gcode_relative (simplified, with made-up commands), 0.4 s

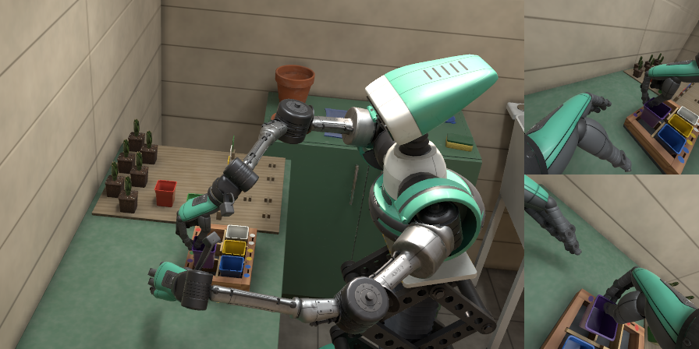R 604 115 979, -2 -1 -100, 99 -17 -2, 0, tips 15 38 124, 23 51 125, 6 52 125, -10 42 56, -22 42 51. L 621 251 983, -34 -61 -72, -87 49 0, 96, tips 15 12 123, 21 -106 124, 4 -106 125, -13 -107 122, -28 -104 102. Base. Camera 632 1388 1964, -12 -84 -52, -99 9 7

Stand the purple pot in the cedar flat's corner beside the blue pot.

T1 G91 G1 X-2.7 Y1.8 Z-23.0 A3.2 B-1.5 C-1.1 S0.0
